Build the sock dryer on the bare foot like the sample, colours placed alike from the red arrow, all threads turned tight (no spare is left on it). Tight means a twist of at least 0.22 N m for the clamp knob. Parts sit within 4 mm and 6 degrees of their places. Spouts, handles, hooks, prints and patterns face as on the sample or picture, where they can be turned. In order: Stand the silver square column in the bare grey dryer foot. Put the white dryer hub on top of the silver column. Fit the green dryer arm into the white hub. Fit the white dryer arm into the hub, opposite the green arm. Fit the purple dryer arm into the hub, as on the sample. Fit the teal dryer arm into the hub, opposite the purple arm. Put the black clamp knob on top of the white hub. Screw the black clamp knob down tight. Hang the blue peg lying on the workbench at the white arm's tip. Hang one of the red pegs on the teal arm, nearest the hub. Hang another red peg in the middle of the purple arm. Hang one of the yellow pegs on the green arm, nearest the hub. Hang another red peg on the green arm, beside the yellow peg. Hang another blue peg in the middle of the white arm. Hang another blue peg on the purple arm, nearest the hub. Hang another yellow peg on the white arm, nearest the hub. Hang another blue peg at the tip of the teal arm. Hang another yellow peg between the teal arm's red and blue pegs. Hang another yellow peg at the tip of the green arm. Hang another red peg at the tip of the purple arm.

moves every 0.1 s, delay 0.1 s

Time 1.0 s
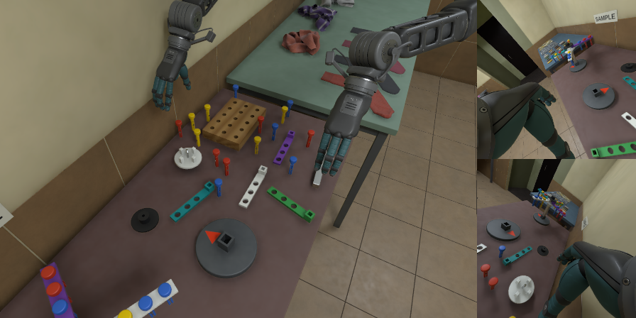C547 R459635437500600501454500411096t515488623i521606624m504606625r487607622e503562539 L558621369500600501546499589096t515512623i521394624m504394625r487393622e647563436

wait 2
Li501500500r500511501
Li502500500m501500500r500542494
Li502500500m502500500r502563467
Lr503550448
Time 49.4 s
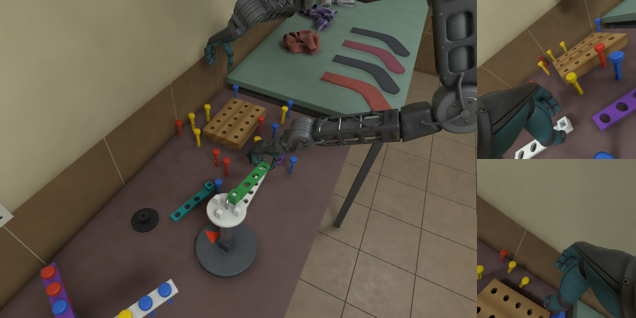C547 R489638490500600500411500546059t515509624i521584625m504584625r488585622e561601554 L528688416501600500590499456037t515479624i524427625m506428625r490460565e623595379

hold
hold
hold
L500507500
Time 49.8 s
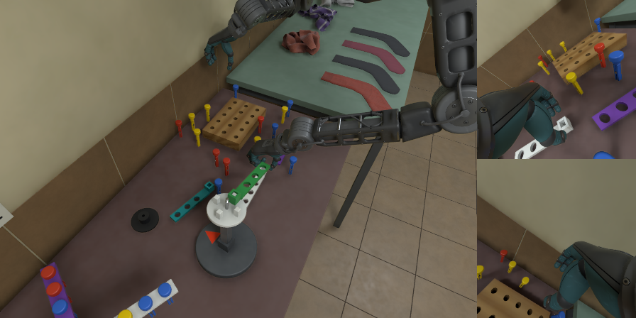C547 R489638490500600500411500546059t515509624i521584625m504584625r488585622e561601554 L528688416501600500590499456037t515479624i524427625m506428625r490460565e623595379

L500514500
L500517500
L500515500
L500509499
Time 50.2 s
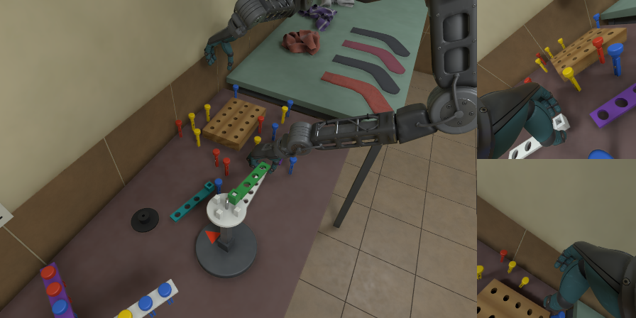C547 R489638490500600500411500546059t515509624i521584625m504584625r488585622e561601554 L529693416501600500590499456037t515479624i524427625m506428625r490460565e621597380

L500504500
hold
Lt500494500i500506500m500505500
Lt500488500i500512500m500511500
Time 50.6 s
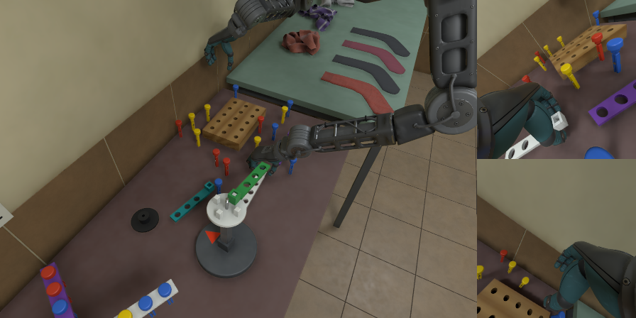C547 R489638490500600500411500546059t515509624i521584625m504584625r488585622e561601554 L529694416501600500590499456034t515478624i524428625m506429625r490460565e620597380

Li500511500m500511500
Lt501495499i500502499m500502499
Lt502487496i499504498m499504497r500499498
Lt503477492i498509497m499509496r500500497
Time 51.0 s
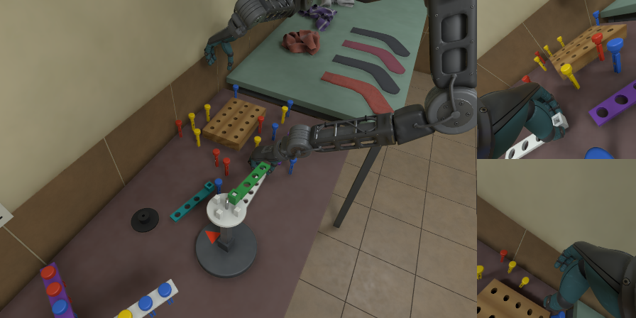C547 R489638490500600500411500546059t515509624i521584625m504584625r488585622e561601554 L529694416501600500590499456020t515470624i524435625m506435625r490460565e620597380

Lt502478492i498511497m499511496r500500497
Lt502478492i498513496m500512495r500500497
Lm500512495r500500497
Li499513496r500500497
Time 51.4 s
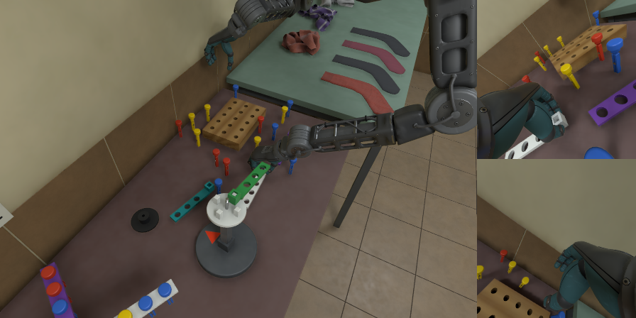C547 R489638490500600500411500546059t515509624i521584625m504584625r488585622e561601554 L529694416501600500590499456018t515469624i523436625m507436625r490460561e620597380

Lr500499497
hold
L499493499
L498482498r500499498
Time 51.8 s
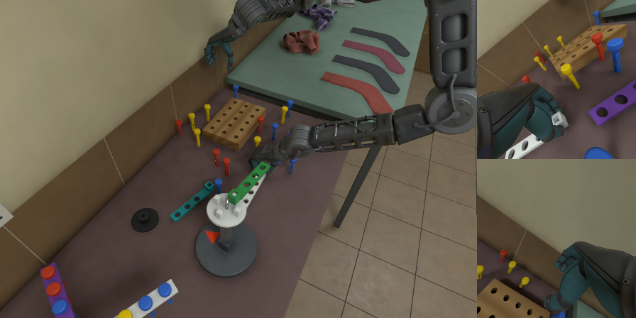C547 R489638490500600500411500546059t515509624i521584625m504584625r488585622e561601554 L528694416501600500590499456018t515469624i524436625m507436625r490459558e620597380

L496469495
L493457492500500501500
L489449489e508487485
L488447487
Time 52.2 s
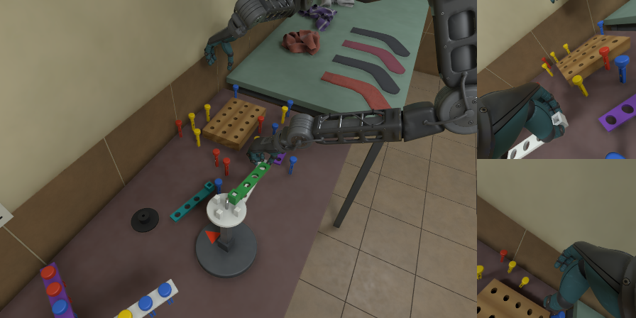C547 R489638490500600500411500546059t515509624i521584625m504584625r488585622e560601554 L526678413500600500590500456018t515469624i524436625m507436625r490458556e624593375

L487448485
L486448482499501500500
L485450480
L484451478
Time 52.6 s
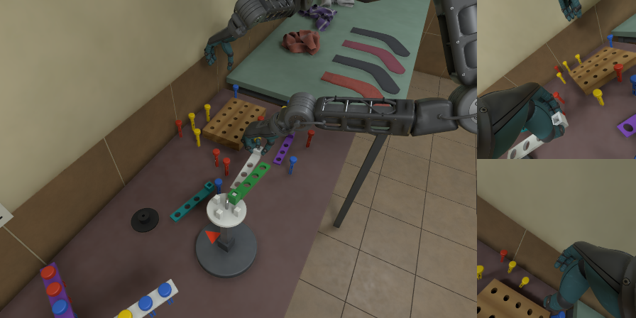C547 R489638490500600500411500546059t515509624i521584625m504584625r488585622e561601554 L520657406500600499590500455018t515469624i524436625m507436625r490458556e623587367

L483454474500501500500
L483457469500502501500
L482461465499502501500
L482466461499502500500
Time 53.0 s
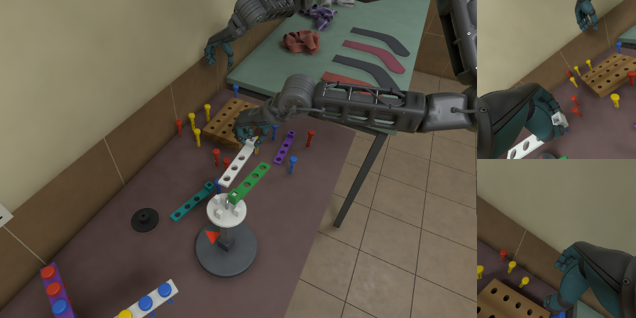C547 R489638490500600500411500546059t515509624i521584625m504584625r488585622e561601554 L514639394499600499589500454018t515469624i524436625m507436625r490458556e619579357

L482471457499502500500
L483475453499503501500
L485481451499503501500
L486487449498503501500e491492492
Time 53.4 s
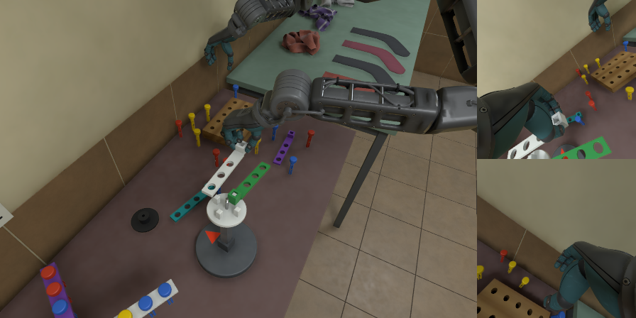C547 R489638490500600500411500546059t515509624i521584625m504584625r488585622e561601554 L507629376498600498587500450018t515469624i524436625m507436625r490458556e615572350

L486495447498503501500
L484502447499503501500
L483509448499503500500
L482514451498502500500
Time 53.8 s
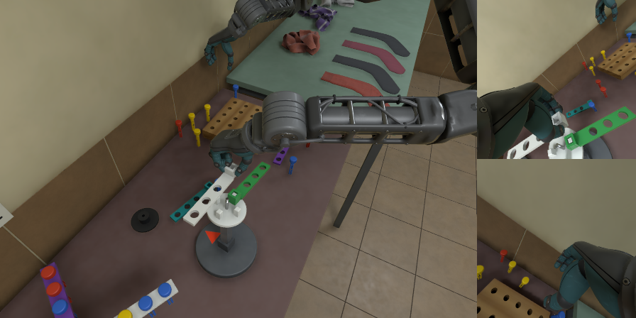C547 R489638490500600500411500546059t515509624i521584625m504584625r488585622e561601554 L501629354497600496585500447018t515469624i524436625m507436625r490458556e609572349

L485517460498502501500
L489518473
L494515485
L497508493
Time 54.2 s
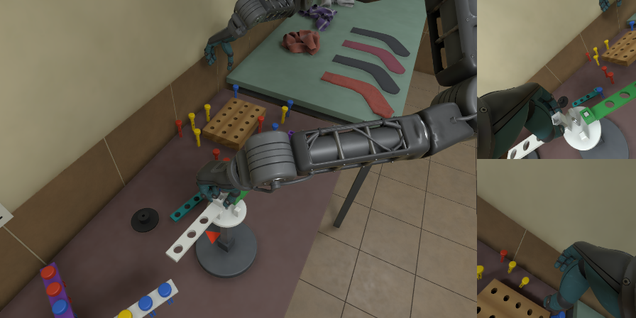C547 R489638490500600500411500546059t515509624i521584625m504584625r488585622e561601554 L496635342496600495584500445018t515469624i524436625m507436625r490458556e602576350

hold
hold
L501500500
Lt501478492i498512496m499511496r499499499
hold
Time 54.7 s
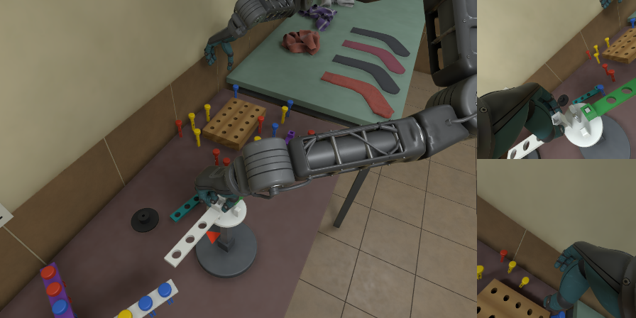C547 R489638490500600500411500546059t515509624i521584625m504584625r488585622e561601554 L496636341496600495584500445018t515469624i524436625m507436625r490458556e602576350

hold
L500503501498500501500
L500506503497500502500
L501508503497500502500
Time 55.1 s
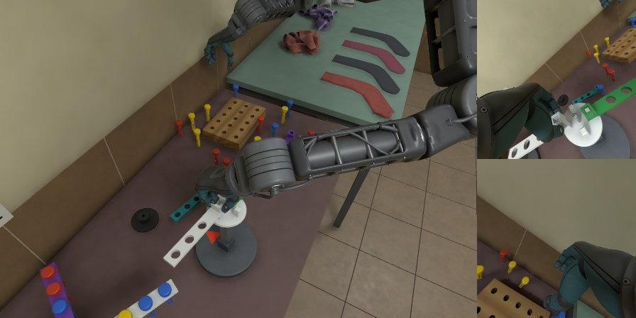C547 R489638490500600500411500546059t515509624i521584625m504584625r488585622e561601554 L496637341496600493584500446018t514469624i523436625m506435625r489457555e602576351

L500509501
L499511499
L499514499
L500513500
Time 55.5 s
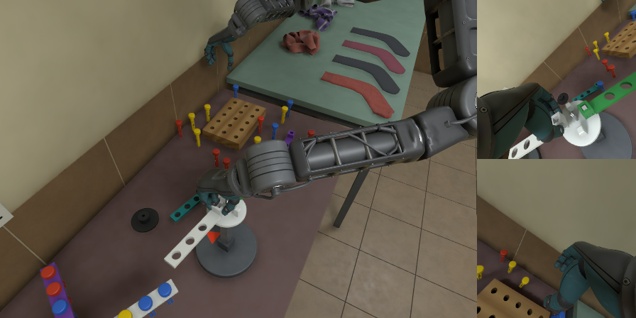C547 R489638490500600500411500546059t515509624i521584625m504584625r488585622e561601554 L496641342494599491584500446018t514469624i523436625m506435625r489457555e602578352

L500512500t502483495i499509498m500509497
L500507500t501494498i500503499m500503499
Lt500501500i500499500m500499500
L500501500t500503500i500497500m500497500
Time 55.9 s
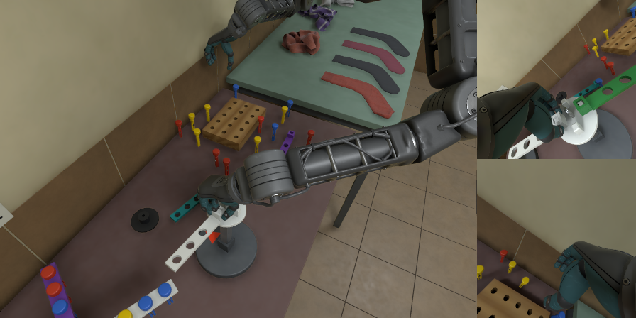C547 R489638490500600500411500546059t515509624i521584625m504584625r488585622e561601554 L496645342494599491584500446020t514470624i524436625m507435625r489457555e601579353

Lt500504500i500495500m500495500
Lt501506500i500494500m500495500r500502504
Li500497500m500497500r501503506
Lr501502508
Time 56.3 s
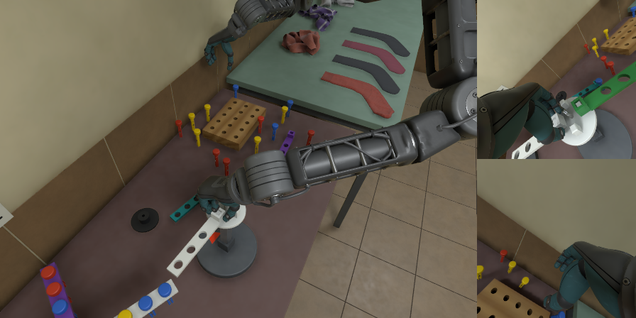C547 R489638490500600500411500546059t515509624i521584625m504584625r488585622e561601554 L496645342494599491584500446031t514475624i524430625m507429625r489458558e601579353

hold
Lt500500501r500500504
hold
Lr500500502
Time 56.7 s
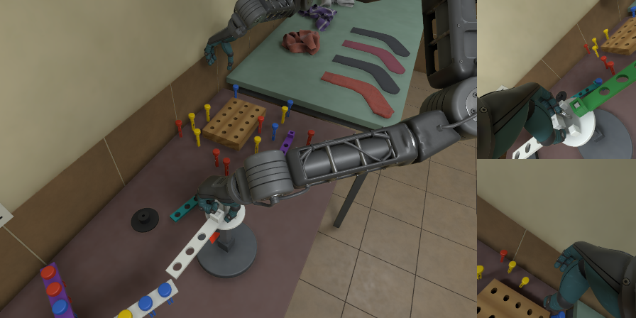C547 R489638490500600500411500546059t515509624i521584625m504584625r488585622e561601554 L496645342494599491584500446033t515477625i524430625m507429625r490460565e601579353

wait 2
L501491500
L502481501
L505470505
L508466512500499500500
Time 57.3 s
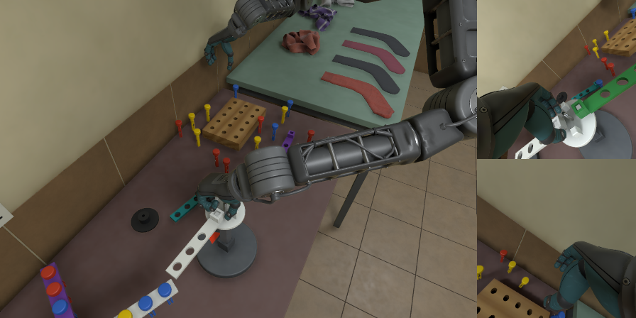C547 R489638490500600500411500546059t515509624i521584625m504584625r488585622e561601554 L497640342494599491584500446032t515477625i524430625m507429625r490460566e604576351

L513472520
L515484526
L512500521
L506510512
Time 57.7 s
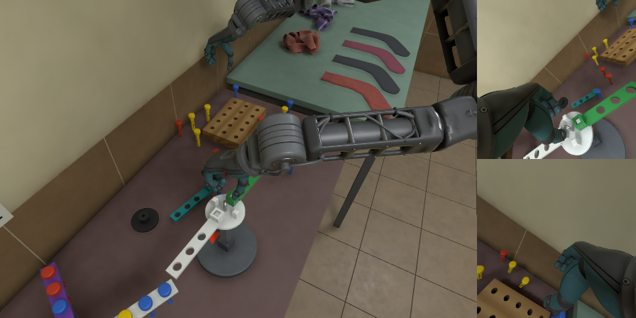C547 R489638490500600500411500546059t515509624i521584625m504584625r488585622e560601554 L501631350494599491584500446032t515477625i524430625m507429625r490460566e611572349

L502510504
hold
hold
L500500499
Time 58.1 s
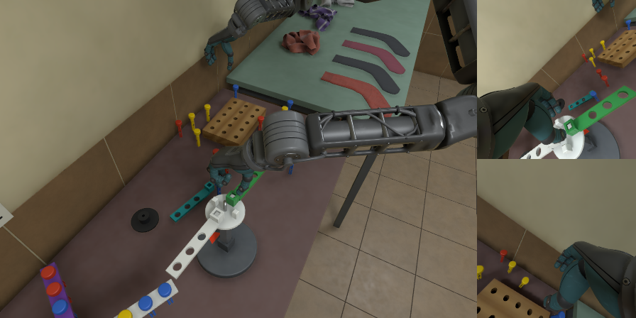C547 R489638490500600500411500546059t515509624i521584625m504584625r488585622e561601554 L502634352494599491584500446032t515477625i524430625m507429625r490460566e611573350

hold
B498498499
B491493494
B480486486
B469478478
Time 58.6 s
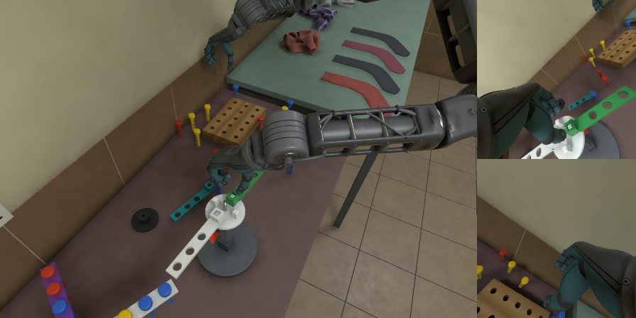C547 R489637492500600500412500547059t515509624i521584625m504584625r488585622e564601558 L502633354494599491584500445032t515477625i524430625m507429625r490460566e611573353

B460471472
B453465468
B449460464
B447457462
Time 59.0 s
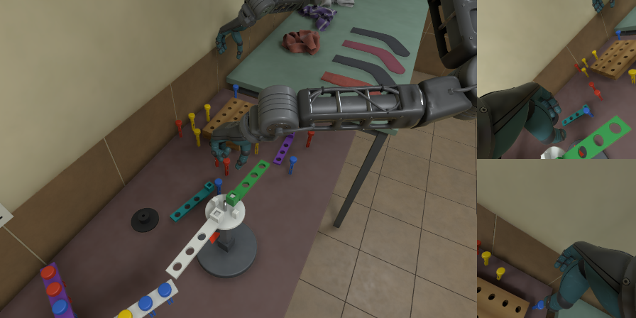C547 R501638517500600500416500553059t515509624i521584625m504584625r488585622e580601579 L502634379494599492579500439032t515477625i524430625m507429625r490460566e610573370

B447455461
B450455462
B456457465
B462461469
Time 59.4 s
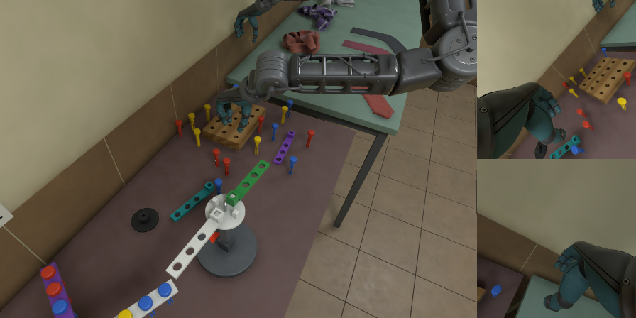C547 R516638551500600500422500562059t515509624i521584625m504584625r488585622e602601603 L503634414493599492572500431032t515477625i524430625m507429625r490460566e609573392

B470468475
B478476482
B488486489
hold
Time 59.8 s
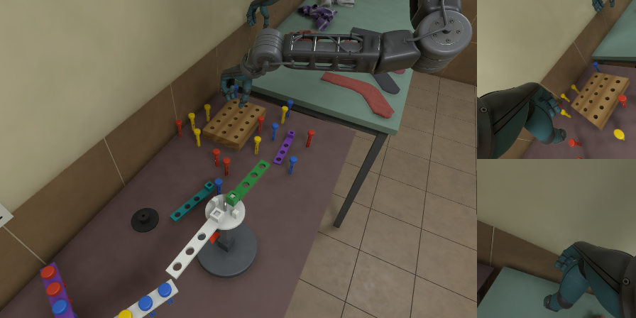C547 R526638572500600500426500567059t515509624i521584625m504584625r488585622e613601615 L504634435492599493567500426032t515477625i524430625m507429625r490460566e608573405

hold
hold
hold
hold
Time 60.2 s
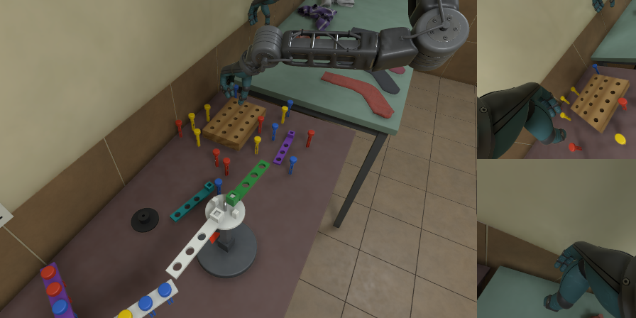C547 R526638572500600500426500567059t515509624i521584625m504584625r488585622e613601615 L503634435492599493567500426032t515477625i524430625m507429625r490460566e608573405

hold
hold
L506491503500499500500t500502500i500498500m500498500
L514485508500498500500
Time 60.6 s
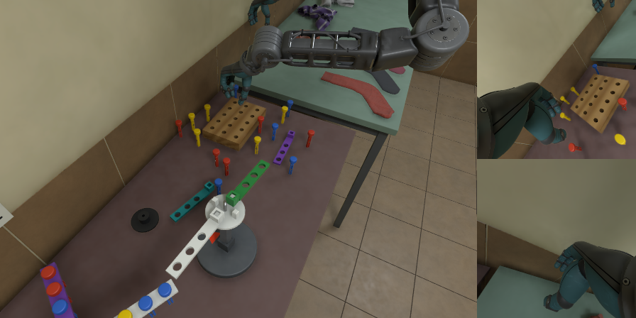C547 R526638572500600500426500568059t515509624i521584625m504584625r488585622e613601615 L504633436492599493568500426033t515477625i524429625m507429625r490460566e609572404

L529490514501496499500i500498500
L542504520501494498500
L547519521502493498500
L544529520502493499500
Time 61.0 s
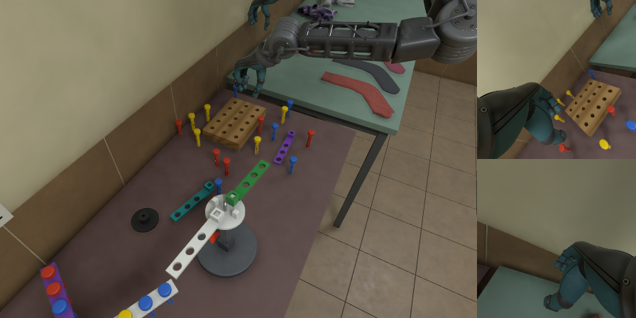C547 R526638572500600500426500568059t515509624i521584625m504584625r488585622e613601615 L518633443494600493573499431036t514479625i524427625m507427625r490460566e619564401

L541536518502493499500
L539538517501493499500
L538539517501493498500
L537539518502492498500
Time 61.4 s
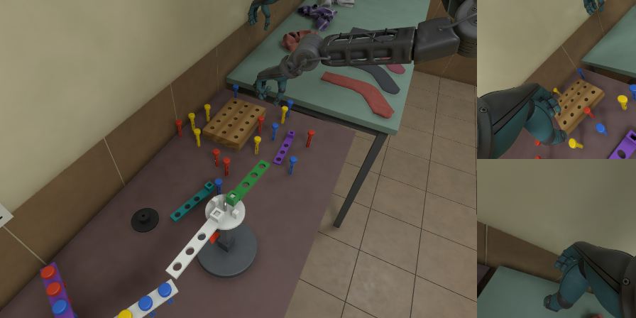C547 R526638572500600500426500568059t515509624i521584625m504584625r488585622e613601615 L534648450497600495579499439036t514479625i524427625m507427625r490460566e628564402

L537540518502492499500
L537541517502491499500
L535542517502491498500
L532543515502491498500
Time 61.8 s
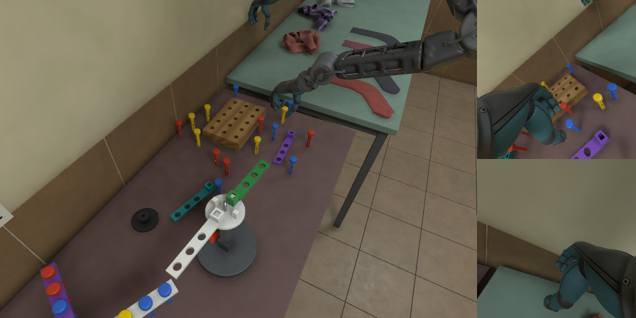C547 R526638572500600500426500568059t515509624i521584625m504584625r488585622e613601615 L549664458499600498586500449036t514479625i524427625m507427625r490460566e640572411

L527547511502492499500
L520549507501493499500
L511542504501495499500
L504531502
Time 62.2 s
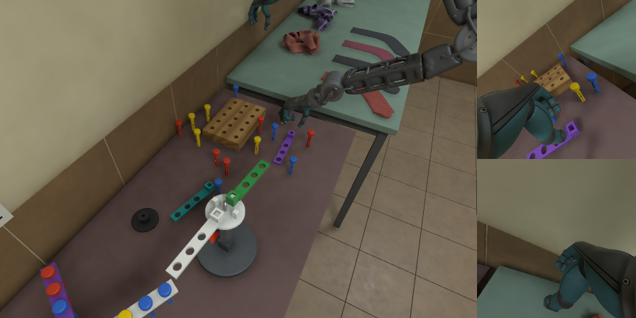C547 R526638572500600500426500568059t515509624i521584625m504584625r488585622e613601615 L558683461501600500591499458036t514479625i524427625m507427625r490460566e645581423

L500517499
L500507499
hold
hold
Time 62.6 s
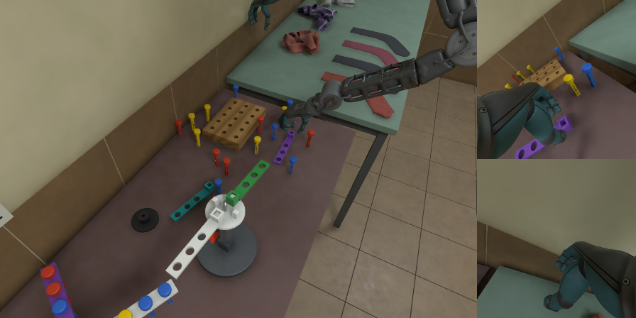C547 R526638572500600500426500568059t515509624i521584625m504584625r488585622e613601615 L558687461501600500591499458036t514479625i524427625m507427625r490460566e644583424

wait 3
L499507501
L499514501500500501500
L499517502
L500515501
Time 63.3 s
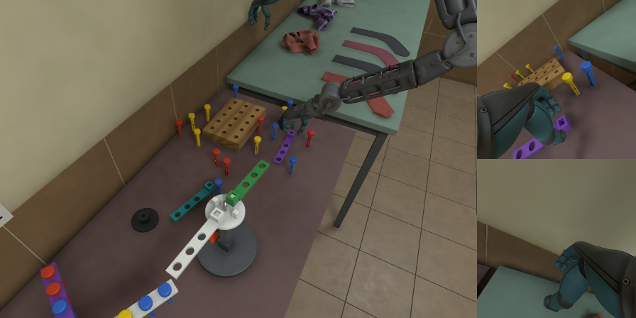C547 R526638572500600500426500568059t515509624i521584625m504584625r488585622e613601615 L558691461500600500591500458036t514479625i524427625m507427625r490460566e642585425

L500510500
hold
hold
Lt501493500i500505500m500506500
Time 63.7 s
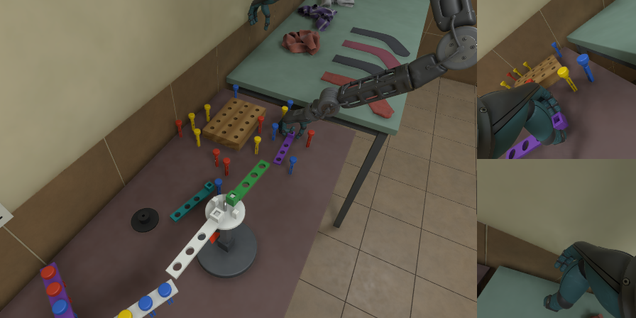C547 R526638572500600500426500568059t515509624i521584625m504584625r488585622e613601615 L558694462500600500591500458036t514479625i524427625m507427625r490460566e641587426

Lt501488500i500512500m500512500
Lt500494500m500511500
Lt500495500i500505500m500506500
Lt500494498m499502498
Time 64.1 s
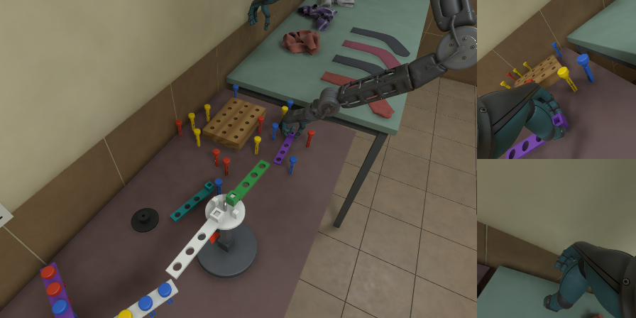C547 R526638572500600500426500568059t515509624i521584625m504584625r488585622e613601615 L558694462500600500591500458021t515473625i524437626m507437626r490460566e641586426

Lt502482495i499505498m499505497r500500497
Lt503475491i498510496m499510495
Lt503475491i498512496m500512495r500500497
L499500500m500513495r500500497
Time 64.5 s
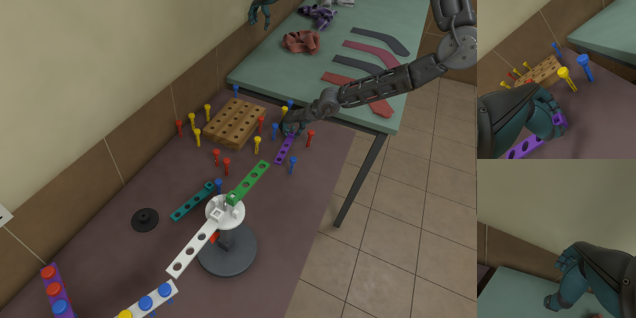C547 R526638572500600500426500568059t515509624i521584625m504584625r488585622e613601615 L558694462500600500591500458018t515469624i524436625m506436625r490460563e641587426

Lt502476491i498513496r500500497
Lr500500497
Lr500500497
L500493500
